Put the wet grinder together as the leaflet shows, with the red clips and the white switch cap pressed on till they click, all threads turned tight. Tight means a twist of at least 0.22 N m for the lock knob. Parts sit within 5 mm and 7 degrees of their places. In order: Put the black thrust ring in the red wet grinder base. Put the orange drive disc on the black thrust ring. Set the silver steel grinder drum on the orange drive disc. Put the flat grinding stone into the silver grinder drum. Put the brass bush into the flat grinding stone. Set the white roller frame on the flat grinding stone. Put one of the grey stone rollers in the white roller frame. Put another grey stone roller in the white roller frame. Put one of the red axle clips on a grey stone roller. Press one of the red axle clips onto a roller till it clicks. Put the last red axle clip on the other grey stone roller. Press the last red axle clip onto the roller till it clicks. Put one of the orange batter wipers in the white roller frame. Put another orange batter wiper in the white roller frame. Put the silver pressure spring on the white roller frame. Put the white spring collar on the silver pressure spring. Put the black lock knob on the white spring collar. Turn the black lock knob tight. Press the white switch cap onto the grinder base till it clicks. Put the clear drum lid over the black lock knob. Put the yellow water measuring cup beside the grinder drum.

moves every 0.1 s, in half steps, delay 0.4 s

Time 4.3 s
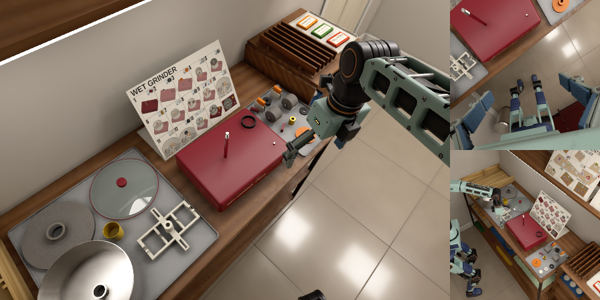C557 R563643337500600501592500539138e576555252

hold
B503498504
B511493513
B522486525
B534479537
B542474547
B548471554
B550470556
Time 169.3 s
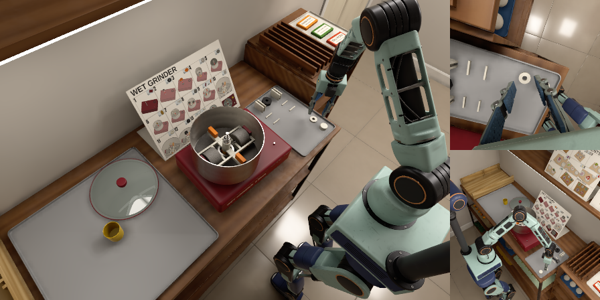C557 R610718440500600500598500478045e593585382

R502538502
R500534500
R500524500
R500512500
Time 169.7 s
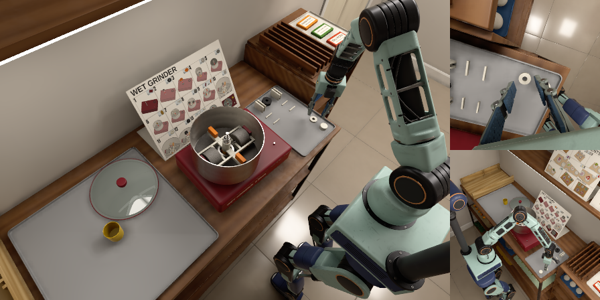C557 R610720440500600500598500478045e592586383

hold
hold
hold
R500500500500500500474
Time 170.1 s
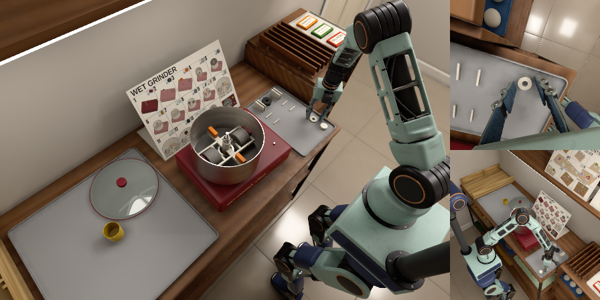C557 R610727440500600500598500478045e593590386

hold
hold
hold
hold
hold
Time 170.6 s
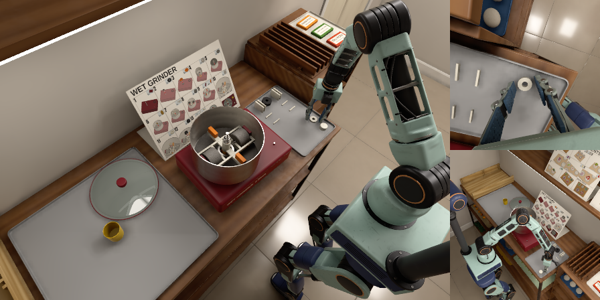C557 R610728440500600500598500478045e593590386

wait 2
R500484500
R496464497
R483436490e485462460
R467418479e478450440
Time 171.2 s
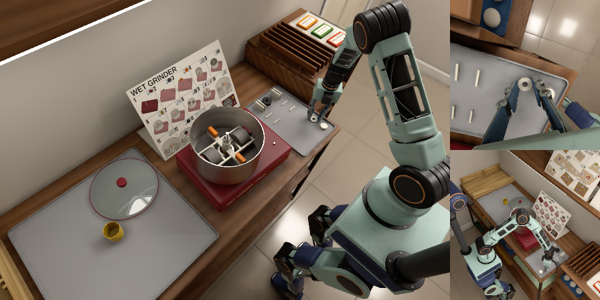C557 R610728440500600500598500478031e593590386

R441418459e472446427
R421428446
R409432443
R407432441
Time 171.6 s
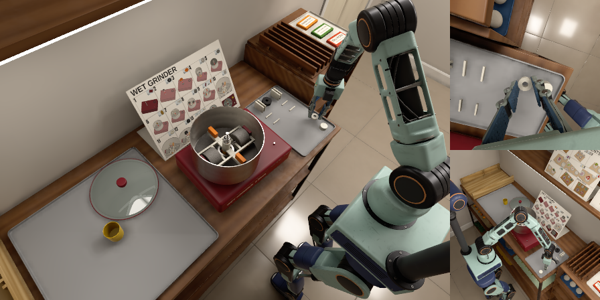C557 R608720439500600500598500478031e592585382

R408430439
R409432441
R409432441
R409434443
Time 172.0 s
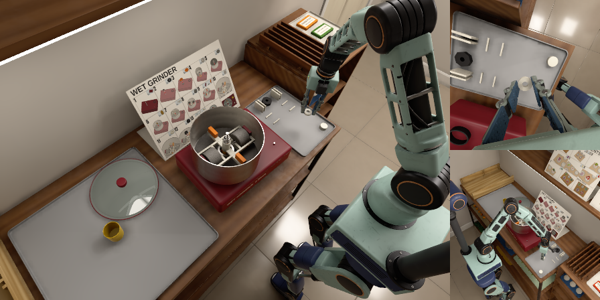C557 R593703429500600501598500478031e586574364

R409434443
R405432440
R405434440500500500500e505488448
R406442438e498494455
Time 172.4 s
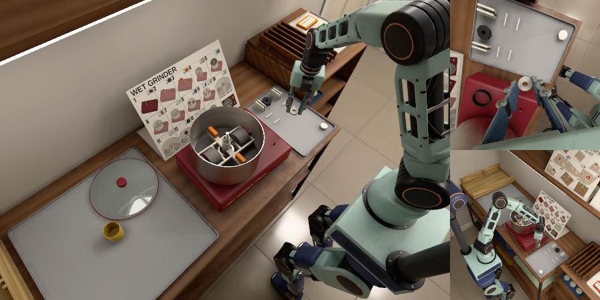C557 R573688416500600500598500478031e585565346

R400454436e491500464
R396464433e480506471
R393480430
R395492431
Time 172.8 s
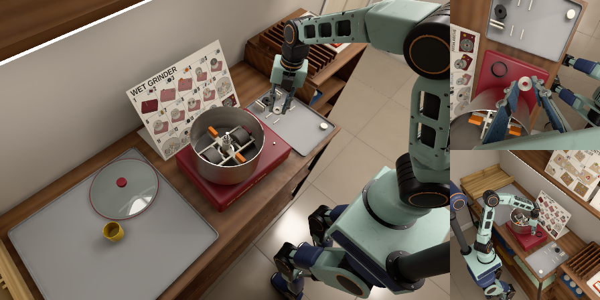C557 R553673403500600501598500478031e587561334

R402498436
R417500446
R446508466
R472514484
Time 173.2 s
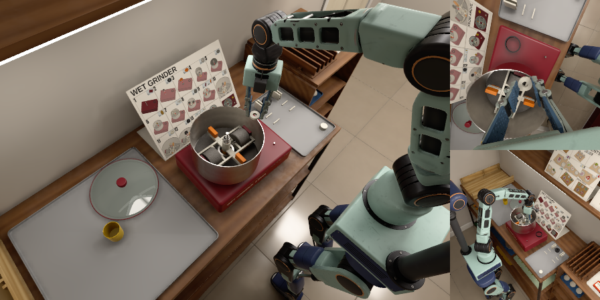C557 R531665388500600500598500478031e583562327

R491510495
hold
hold
hold
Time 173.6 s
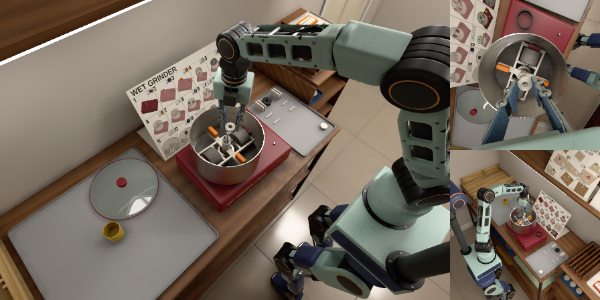C557 R513665377501600500598499478031e576567323

hold
R500506500
R500514500
R500518500
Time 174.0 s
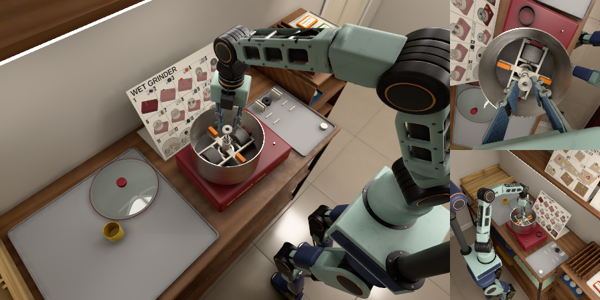C557 R512667376500600500598500478031e575567323

R500516500
R500512500
R500510500
hold
R500502500
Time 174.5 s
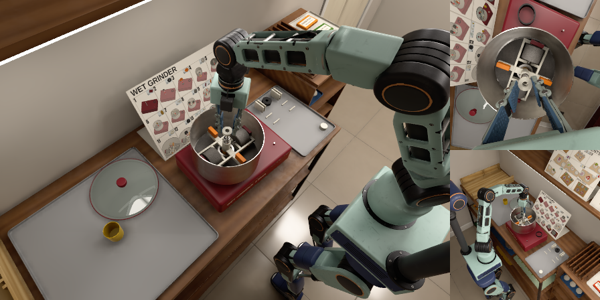C557 R512669376500600500598500478031e574568323

hold
hold
R500508500
R500516500
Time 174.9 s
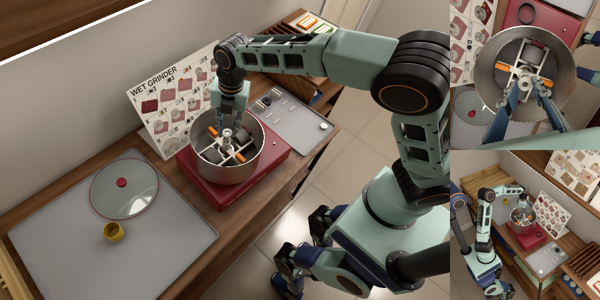C557 R512671376500600500598500478031e573568323

R500522500
R500520500
R500512500
hold
hold
